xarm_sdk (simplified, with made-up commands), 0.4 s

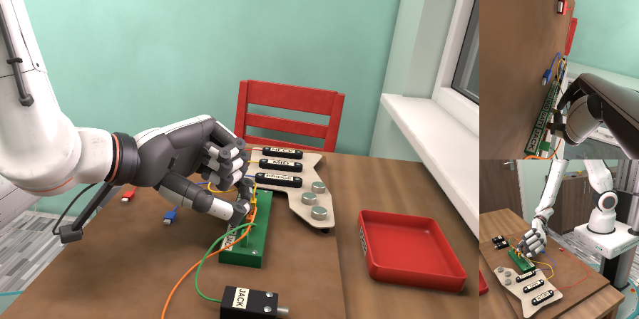R 582 -11 820, 91 3 -40, 0 100 8, 0, tips 24 50 155, 26 79 157, 9 63 90, -14 61 80, -31 60 73. Base. Camera 621 -515 1106, -12 91 -40, 99 15 6
arm.set_servo_cartesian([582.1, -11.0, 819.7, 168.3, 65.7, 169.2])
arm.set_gripper_position(0)
arm.move_thumb(24.4, 50.1, 155.3)
arm.move_index(25.8, 79.2, 157.4)
arm.move_middle(9.4, 63.4, 89.8)
arm.move_ring(-14.2, 61.1, 80.3)
arm.move_little(-31.2, 59.6, 72.6)
base.move(0.0, 0.0, 0.0)

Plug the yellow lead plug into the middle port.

arm.set_servo_cartesian([582.0, -10.5, 817.9, 170.2, 59.0, 170.9])
arm.move_thumb(24.3, 56.2, 152.3)
arm.move_index(26.9, 73.5, 154.5)
arm.move_middle(9.4, 63.4, 89.1)
arm.move_ring(-15.0, 61.3, 79.7)
arm.move_little(-30.7, 59.6, 72.5)
base.move(-0.2, 0.0, 0.0)
